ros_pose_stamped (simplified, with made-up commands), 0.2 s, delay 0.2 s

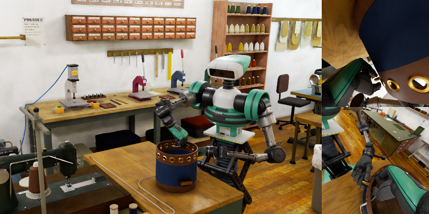R 482 -21 1038, -22 -21 -95, -31 94 -13, 0, tips 16 36 124, 16 55 126, 6 45 63, -10 43 56, -22 42 51. L 449 -30 1029, 47 -64 61, -21 59 78, 8, tips 15 -30 125, 15 -64 126, 6 -44 74, -10 -40 66, -21 -39 60. Base. Camera 1899 1003 1708, -75 -62 -25, -64 77 2
right_pose: {position: {x: 0.4822, y: -0.0214, z: 1.0380}, orientation: {x: 0.147, y: -0.977, z: 0.088, w: 0.128}}
right_gripper: {position: 0.0000}
right_thumb: {thumb_x: 0.0160, thumb_y: 0.0361, thumb_z: 0.1242}
right_index: {index_x: 0.0163, index_y: 0.0551, index_z: 0.1257}
right_middle: {middle_x: 0.0063, middle_y: 0.0452, middle_z: 0.0626}
right_ring: {ring_x: -0.0100, ring_y: 0.0429, ring_z: 0.0557}
right_little: {little_x: -0.0218, little_y: 0.0416, little_z: 0.0510}
left_pose: {position: {x: 0.4493, y: -0.0302, z: 1.0290}, orientation: {x: 0.403, y: 0.176, z: 0.200, w: 0.875}}
left_gripper: {position: 0.0084}
left_thumb: {thumb_x: 0.0148, thumb_y: -0.0302, thumb_z: 0.1247}
left_index: {index_x: 0.0151, index_y: -0.0637, index_z: 0.1260}
left_middle: {middle_x: 0.0065, middle_y: -0.0437, middle_z: 0.0738}
left_ring: {ring_x: -0.0097, ring_y: -0.0402, ring_z: 0.0658}
left_little: {little_x: -0.0213, little_y: -0.0390, little_z: 0.0597}
base: {forward: 0.0000, left: 0.0000, turn_left: 0.000}

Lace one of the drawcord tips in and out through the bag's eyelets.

right_pose: {position: {x: 0.4823, y: -0.0216, z: 1.0378}, orientation: {x: 0.147, y: -0.977, z: 0.088, w: 0.128}}
right_thumb: {thumb_x: 0.0171, thumb_y: 0.0462, thumb_z: 0.1211}
right_index: {index_x: 0.0178, index_y: 0.0455, index_z: 0.1217}
right_middle: {middle_x: 0.0062, middle_y: 0.0452, middle_z: 0.0624}
right_ring: {ring_x: -0.0101, ring_y: 0.0432, ring_z: 0.0555}
right_little: {little_x: -0.0214, little_y: 0.0415, little_z: 0.0510}
left_pose: {position: {x: 0.4489, y: -0.0290, z: 1.0265}, orientation: {x: 0.403, y: 0.177, z: 0.200, w: 0.875}}
left_gripper: {position: 0.0033}
left_thumb: {thumb_x: 0.0148, thumb_y: -0.0362, thumb_z: 0.1247}
left_index: {index_x: 0.0161, index_y: -0.0567, index_z: 0.1260}
left_middle: {middle_x: 0.0064, middle_y: -0.0437, middle_z: 0.0739}
left_ring: {ring_x: -0.0098, ring_y: -0.0401, ring_z: 0.0650}
left_little: {little_x: -0.0208, little_y: -0.0388, little_z: 0.0593}
base: {forward: -0.0001, left: 0.0001, turn_left: 0.000}
